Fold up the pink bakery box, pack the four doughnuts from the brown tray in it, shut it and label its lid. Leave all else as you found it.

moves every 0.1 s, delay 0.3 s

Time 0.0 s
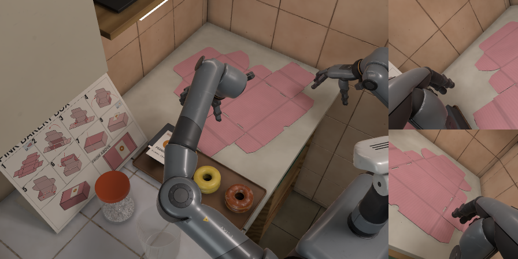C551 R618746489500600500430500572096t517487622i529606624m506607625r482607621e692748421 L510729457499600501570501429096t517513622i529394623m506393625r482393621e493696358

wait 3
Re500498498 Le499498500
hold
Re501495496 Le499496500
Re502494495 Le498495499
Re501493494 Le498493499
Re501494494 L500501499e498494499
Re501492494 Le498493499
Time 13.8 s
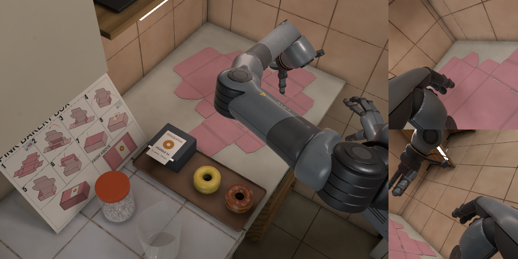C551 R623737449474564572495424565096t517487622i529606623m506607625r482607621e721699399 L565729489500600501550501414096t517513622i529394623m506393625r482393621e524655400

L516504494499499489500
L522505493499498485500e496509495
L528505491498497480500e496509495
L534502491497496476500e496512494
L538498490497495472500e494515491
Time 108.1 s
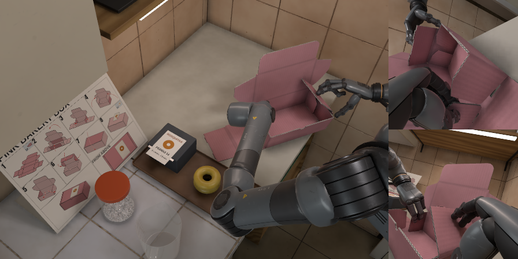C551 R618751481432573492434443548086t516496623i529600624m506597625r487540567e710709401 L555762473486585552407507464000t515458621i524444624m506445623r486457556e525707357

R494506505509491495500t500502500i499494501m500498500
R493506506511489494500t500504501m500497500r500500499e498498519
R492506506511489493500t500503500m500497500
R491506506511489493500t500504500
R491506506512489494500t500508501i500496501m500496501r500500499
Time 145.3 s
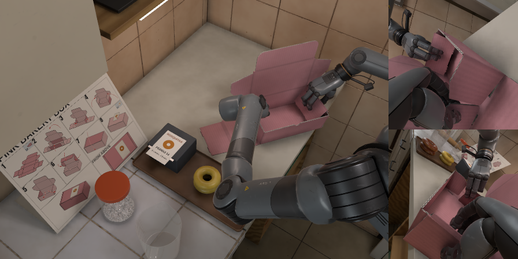C551 R610762490487599504405489470023t519527623i525566624m506566622r486543556e698701437 L552763478491584553404506474000t516459622i524445624m506447623r486457557e526705364

R498503500497498502500t501527490i499489497m500491497
R498502499497498502500t501524492i499491498m500492498
R498501499497498502500t500518495i499493498m500494498
R498500498497498502500t500506499i500497499m500498499
R497499498497498503500t500499500i500499500m500500499
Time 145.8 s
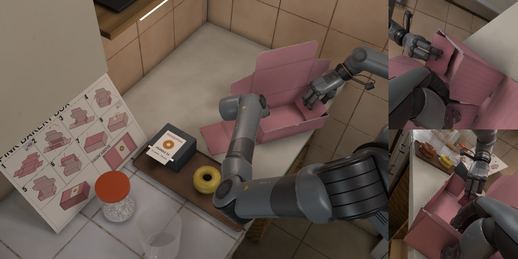C551 R610762490484599501406485469022t518527623i525566624m506566623r486543556e697702436 L553763478492584553404507474000t516459622i524445624m506447623r486457557e526705364

R497498499497498503500t500499500i500501500m500501500
R498498500497499502500t501502500i500500499
R499498499497500502500t501502499i500501499m500502500
R499498497497501501500t501500499i500503500m500504500
R500499494498504499500t500494499i501510501m500509501r500498504
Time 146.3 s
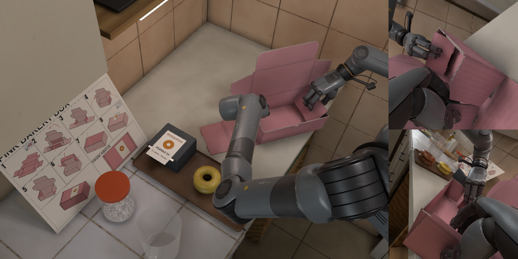C551 R610762489479598496408478468027t518523623i525567624m506566622r486543556e697702436 L553763478492585553404507474000t516459622i524445624m506447623r486457557e526705364

R501499492499508496500t500497500i501508501m500506501r500498506
R501500491499509495500t499492500i501512500m500509501r500497506
R501500491499510495500t499497500i500504500m500505501r500499506
R502500491499512496500t499493500i501506500m500508501
R502500490498515496500t500498500i500500501m500504500r500500503
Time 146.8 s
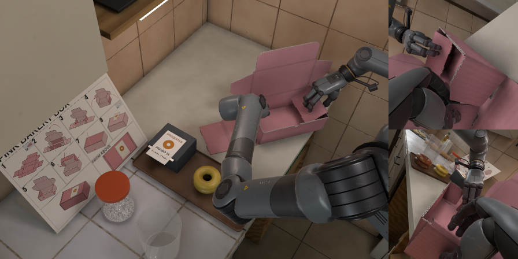C551 R610760486479598494406478474040t518518623i526576624m506574624r487541559e700702434 L552763478492585553404507474000t516459622i524445624m506447623r486457557e526705364

R503500490498516497500t500494500i500504500m500507500r500500502
R502501490498517497500t500498500i500501500m500502500
R501501492497518498500t500496500i500503499m500504500
R498501493497518499500i500502500
R498501495498518499500
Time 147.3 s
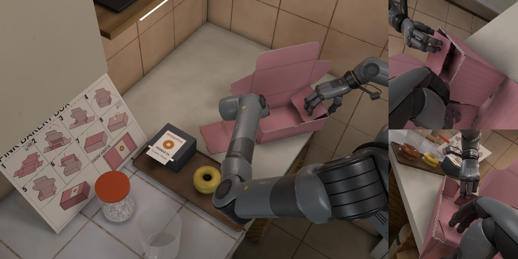C551 R612759479485599496401485498054t517512623i527582625m506583624r487540566e708702426 L553763478492584553404507474000t516459622i524445624m506447623r486457557e526705364

R497501496498518499500t500501500i500499500m500499500
R496501498498516500500i500498500m500498500
R495501500499514501500t500504500i500497500m500500501
R496502501500512501500t500505500m500499500
R496502501500509501500t500508500i500497500m500497500r500500499
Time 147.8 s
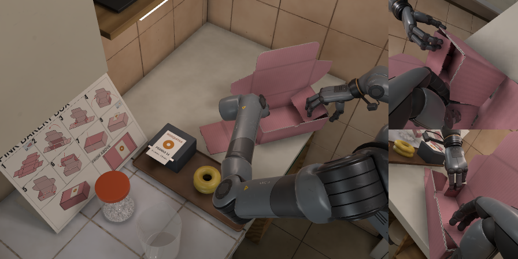C551 R612759474486599497406487531061t517508623i527585625m506588624r487540566e710706414 L553763478492584553404507474000t516459622i524445624m506447623r486457557e526705364

R496502503500502501500r500500498
R497502504500497501500t500508500i500496500m500495500r500500497
R498502505501495501500t500507500i500496500m500495500
R499502504501494500500t500508499i500495500m500494499r500501498
R499502504501494500500t500509499i500495500m500493499
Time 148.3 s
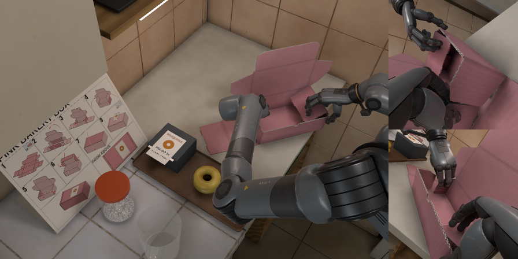C551 R610759473483599499413485547052t517515623i527581625m506585625r487540566e707711406 L552763478492584553404507474000t516459622i524445624m506447623r486457557e526705364

R498502504501495501500t500509499i500495500r500501499
R498502504501495501500i500496499m500495499r500500499
R498502504500495500500t500509499i500496500m500495500
R498502504500497500500t500510498i500495499m500495499r500500499
Rt500511498m500494500r500500498
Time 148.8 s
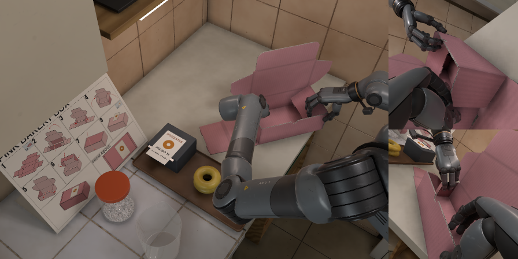C551 R610759474482598500409483538038t517522623i526575625m506578624r487541563e709708411 L552763478492584553404507474000t516459622i524445624m506447623r486457557e526705364

Rt500510498i500496499m500494499r500500497
Rt499505499i500499500m500496500
Rt499502500m500498500r500501497
Rt499500500i500501501m500499500
R498502503499500499500t499499500i500502501m500500501r500501500
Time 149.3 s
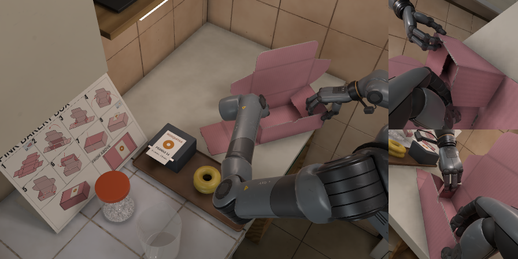C551 R610760475481598500407483534026t518528622i525568623m506573624r487541560e710707413 L552763478492584553404507474000t516459622i524445624m506447623r486457557e526705364

R499503503499503497500t499498500r500499503
R499504504498506494500m500501500r500499504
R500505503498507492500t499498501i500501500r500499504
R500505504499508493500
R500504504500509494500i500501500r500500502
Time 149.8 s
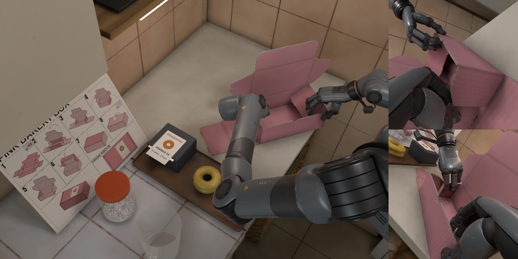C551 R609759475482598499407483534027t518527623i526569624m506573624r487542558e709707413 L552763478492584553404507474000t516459622i524445624m506447623r486457557e526705364

R501503503501510495500r500500502
R501503503501510495500
R500503504501510496500m500499500
R500503504501510496500r500499501
R501504504501510495500
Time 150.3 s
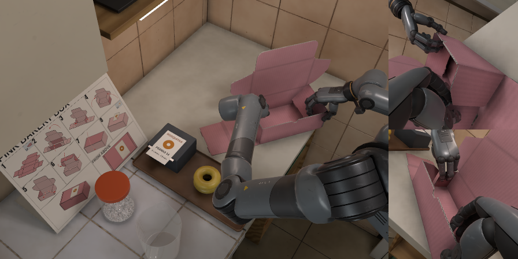C551 R610761476494600500413495549031t517524624i526571624m506575624r487541563e704712409 L552763478492584553404507474000t516459622i524445624m506447623r486457557e526705364

R501503504502510495500
R501503504502509495500t500496500i500503500m500499500
R501503504502509495500t500500499i500499500m500498500
R501502504502509495500t500496500i500503500m500499500
R502502504502509495500t500496500r500500502
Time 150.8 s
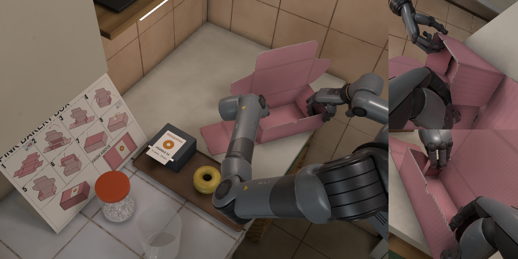C551 R611762476502600504423499564032t517524624i526571624m506575624r487540565e698716404 L552763478492584553404507474000t516459622i524445624m506447623r486457557e526705364

R502503504502508496500t500496500
R502503504502505497500
Rm500495499
hold
R500501502500500500500m500494499 L500501502500500500500
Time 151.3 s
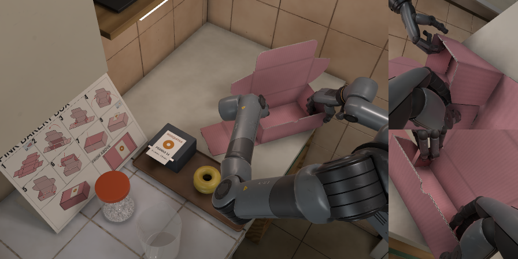C551 R611762477510599507434502575040t517520624i526574625m506578625r487540566e693719401 L552763478492584553404507474000t516459622i524445624m506447623r486457557e526705364

Rm500493498
hold
Rm500495499
hold
R500501500
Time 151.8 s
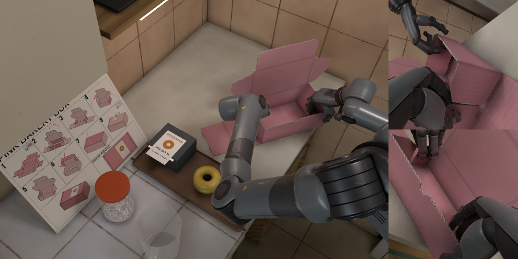C551 R611762477511599508435501576039t517519623i526574625m506575625r487540567e692719401 L553763478492584553404507475000t516459622i524445624m506447624r486457557e526705363

hold
Rm500498500 L499505500
R502502501499501500500m500499500 L498510499498500500500
R503502501 L498513498497500500500
R502502501499501499500m500499500
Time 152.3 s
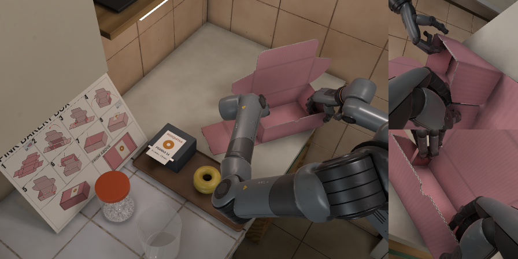C551 R611762477511599508435501576038t517519623i526574625m506572624r487540567e692719401 L553763479492584553403507475000t516459622i524445624m506447624r486457557e526705363

R502502502 L499513499
hold
hold
R503502504500493501500t500499500i500501500m500499499
R504502506499485502500t500498500i500502500m500500499
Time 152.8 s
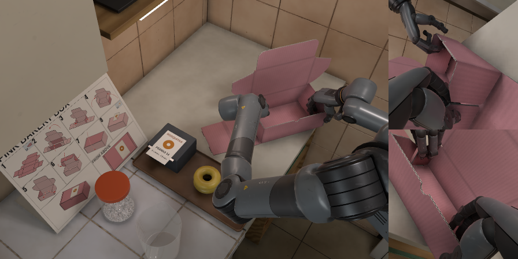C551 R611762477512599507435502576039t517519623i526574625m506575625r487540567e692719401 L552763478492584553403507475000t516459622i524445624m506446624r486457557e526705364

R505501507499482503500
R505501508499482503500m500501500
R503501508500482502500m500501500
R502501509500481502500m500501501
R500501510499481502500
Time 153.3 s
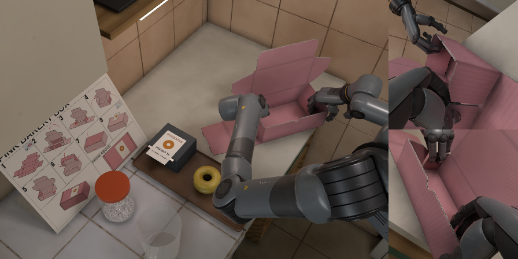C551 R613762478507599509421500561041t517517623i526576625m506575624r487540567e698716405 L553763478492584553403507475000t516459622i524445624m506447624r486457557e526705364

R499501511498481502500t500501500
R499501512498481502500i500499500m500499500
R499502512499481502500t500502500i500498500
R498502511499481502500t500507499i500497500m500496499r500500499
R498502511498481501500r500501498
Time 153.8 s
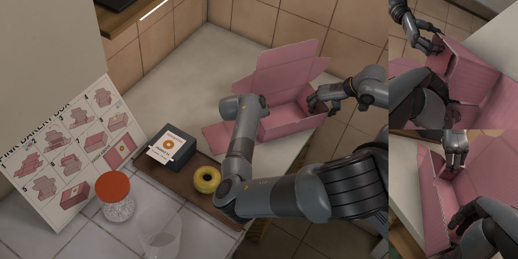C551 R614762482501600508405499532042t517517623i526576625m506577625r487540567e707707417 L553763478492584553403507475000t516459622i524445624m506447624r486457557e526705364

R497503513499481502500
R495503513499482502500m500499500r500500498
R495502513499482502500t500503500i500497500m500497500
R495502512500482502500m500497500r500500499
R495502511500484502500
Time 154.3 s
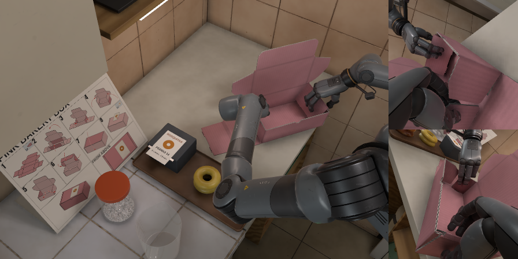C551 R614762488496600507400496498033t517524623i526573625m506573624r487541564e707699431 L553763478492584553403507475000t516459622i524445624m506447624r486457557e526705364

R495502509499487502500t500503500i500497500m500497500
R495502507500492501500m500497500
R495502506500496500500t500504500m500497500
R495502504t500506499i500497499m500496499
R495503504500499499500t500508498i500496499m500496499
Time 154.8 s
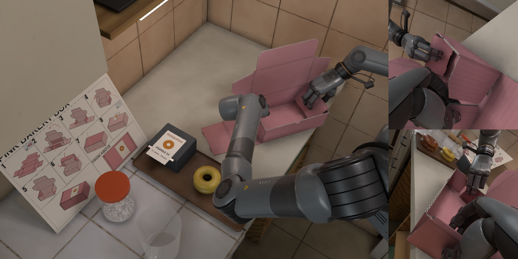C551 R612763493491599504405492470027t517526623i526570625m506570624r487541563e700697440 L553763478492584553403507475000t516459622i524445624m506447624r486457557e526705364

Rt500510498i500496499r500500499
R495502503500499498500t500511498
R496502502500500498500t500512498i500497500m500497500
R496502502501500498500t500512497i500496499m500497499r500500499
R496502502501500498500t500513496 L498512498
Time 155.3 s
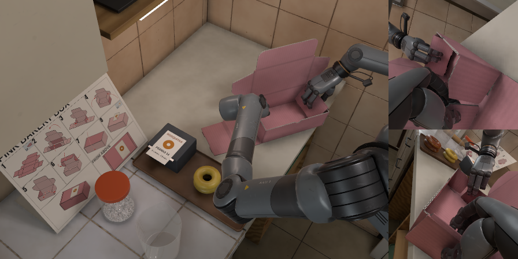C551 R611763493492600505406494467023t518527623i525567624m506566623r487541562e697697442 L553763478492584553403507475000t516459622i524445624m506447624r486457557e526705364

R496502502500500498500t500514496i500496499m500496499
R496502501500500498500t500515496i500496499m500496499
R496501501501500498500t500515496i500495499r500501499
Rt500516495m500495498
Rt500517495i500495499
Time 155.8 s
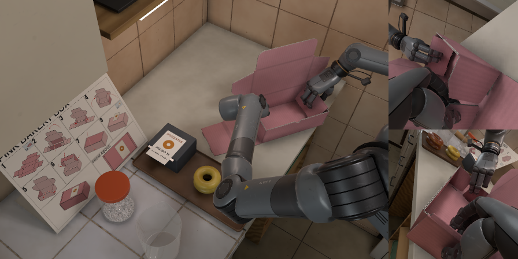C551 R611763494496600506406498467021t517528623i525566624m506566624r487541561e697696443 L553763478492584553404507475000t516459622i524445624m506447624r486457557e526705364

R497501501t500518495i500494499m500494498r500500499
Rt501519494 L499513499
R497501501t501522493i499491498m500492497r500500499
Rm500491497
Rt501523492i499491497r500500499
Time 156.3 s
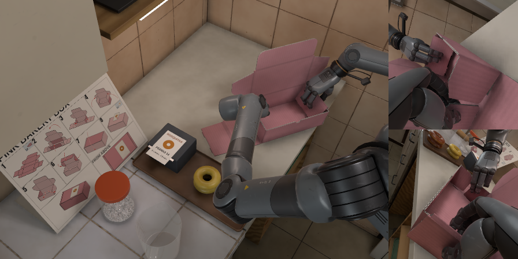C551 R611763494497600507406500466020t517529623i525566624m506565623r487542560e697696443 L552763478492584553404507475000t516459622i524445624m506447624r486457557e526705364

Rt502524492i499491497m500491497
R496502501t502524491r500501499
R496504504498500502500t502522493m500492497r500501498
R496507506497499505500t501518494i500494498m500494497
R496510507498498505500t500515495i500495498m500495498
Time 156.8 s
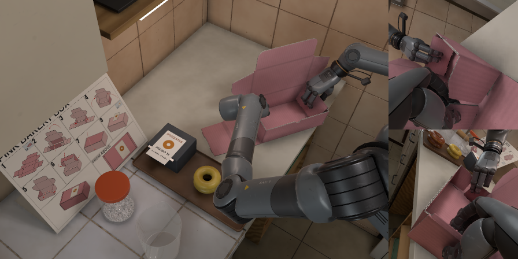C551 R612763494497600507406500466018t517530623i525564624m506564624r487542559e697696443 L553763478492584553404507474000t516459622i524445624m506447623r486457557e526705364

R497512506499499503500t500513496i500496499m500496499
R497514505t501511497i500495499m500496499
R497516504t501511498i500496499
R497516504t501510498m500497499
R498516504498501500500r500500501
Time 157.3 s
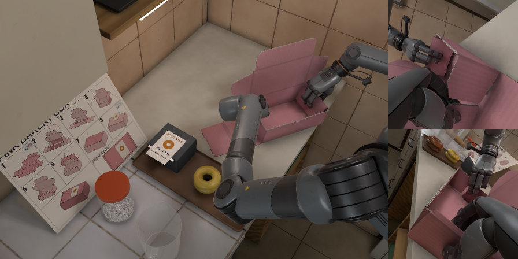C551 R611764495491599505407494464017t517530622i525564624m506564623r486543556e695697443 L552763478491584554404506474000t516459622i524445624m506447624r486457557e527705364

hold
Rt501511498i500498500
hold
Rm500499500
hold
R500514504
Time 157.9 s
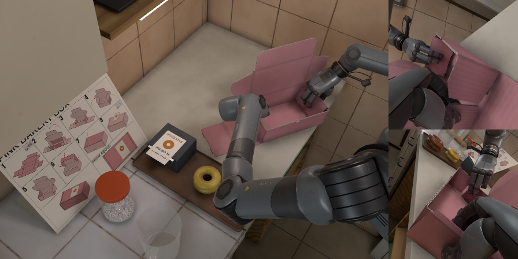C551 R611764495490599507407493464018t518528623i525563624m506563623r486543555e695697443 L552763478491584554404507474000t516459622i524445624m506447624r486457557e527705364

R500515504t500511498
R499516504t500510498i500499500
R499518504497500499500
R499520504t500509498
R498521504496500499500
R499521504
R500520504495500499500m500500501
R500520504
hold
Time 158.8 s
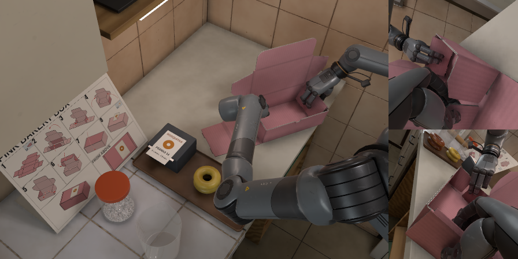C551 R610765495490599508407494463020t518526623i525563624m506562623r486543554e695698443 L552763478491584554404506474000t515459622i524445624m506447624r486457557e527705364

Rt500510498
Rm500500499
R500519504
R500512503494501500500
R501504502494501502500
R501501502493500506500
R502499503492500509500
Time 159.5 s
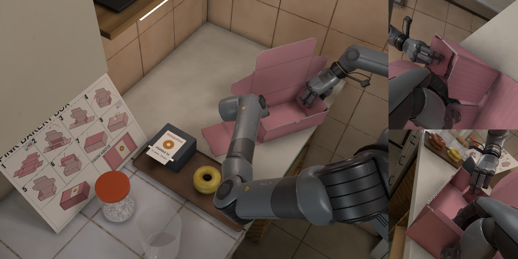C551 R610765495490599508407494463020t518526623i525563624m506563623r486543553e694698443 L552763478491584554404507474000t515459622i524445624m506447624r486457557e527705364

R501502503494501507500
R499507502
R498510501t501511498i500497499m500498500
R497513501498500499500
R497516500498500498500
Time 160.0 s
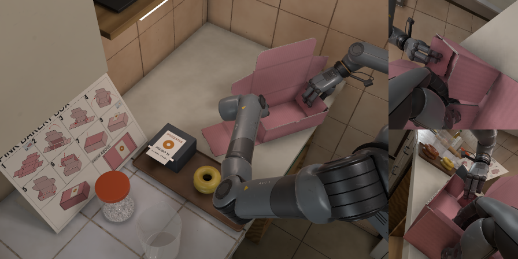C551 R611764495480598501409482463021t517526624i525564624m506564623r486544556e695699442 L552763478492584553404507474000t516459622i524445624m506447623r486457557e526705364

R497518500
R496520499497501498500i500499500
R496522499497501498500
R496523499
R496522499 L499513499
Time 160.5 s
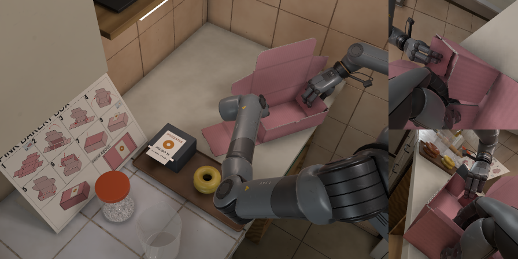C551 R610764495481598503409484463020t518525624i525562623m506562623r486543555e694699442 L552763478491584554404506474000t516459622i524445624m506447623r486457557e527705364

Rt500513497
hold
hold
R498518499t500517496i500498499m500498499
R498515500t502529491i499492497m500493497r500500505
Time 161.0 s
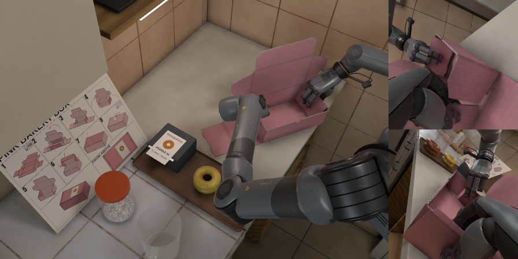C551 R610764495483598505408486463021t518524624i525562624m506562623r486543554e694699442 L552763478491584554404506474000t515459622i524445624m506447624r486457557e527705364

R498512500t504541483i499486495m500487494r500500504
R499510501t504540484m500489495
R498507501t503534487i499493497m500494497r500500502
R498504501t502523493i500497499m500497499r500500501 L500513500
R498501502t501507498i500499499m500499499
R499498502t500501500i500499500m500499500r500499500
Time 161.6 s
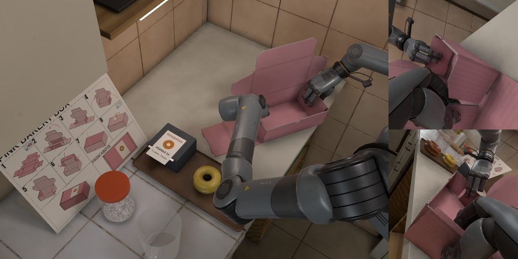C551 R610764495483598504408486463013t517527624i524557622m506556621r486543555e695699442 L552763478492584554404507474000t516459622i524445624m506447624r486457557e526705364

R499496503t500499500i500499500m500499500
R499493503t500502499m500498499
R501487504498500502500t500501499i500499499m500499498
R501481504498500504500t500500499i500501500m500501499r500501500 L500512499
R499478504497500505500t500494500i501509501m500511501r500500502
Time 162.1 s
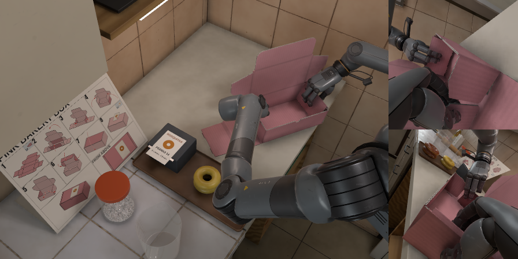C551 R610763495483599501408485463018t517524624i525559623m506559623r486543556e695698442 L552763478492584553404507474000t516459622i524445624m506447623r486457557e526705364

R496479503497500505500t500498500i501508501m500509502r500499504
R492484502498500504500t500494500i501511501m500512502r500498506
R491490501499500503500t500497500i501509501m500508502r500498506 L498513498
R493496501m500507501r500499505
R497500502r500499505 L499512499
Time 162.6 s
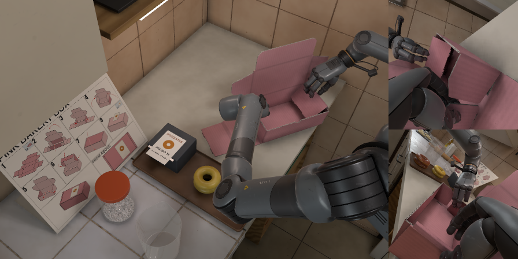C551 R609752496475597498410476464028t517521623i525566624m506566623r487542558e697696442 L553763478492584553404507474000t516459622i524445624m506447623r486457557e526705364

R499502502499500500500i500502500
Rr500500502
hold
R497503501
R495505501
